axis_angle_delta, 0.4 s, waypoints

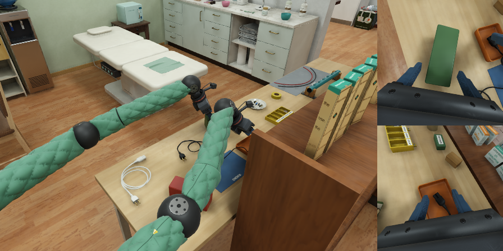R 1175 3 69, 57 -38 -73, -20 -93 32, 56. L 1139 227 73, 43 -26 -86, -51 -86 0, 88. Camera 376 -481 790, 52 61 -60, 75 -66 0

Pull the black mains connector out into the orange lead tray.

right position: -1.1 2.3 5.1; rotation: 0.37 0.89 -0.26 0.4; gripper: 6.7
left position: -1.7 0.9 6.8; rotation: -0.43 0.40 -0.81 0.1
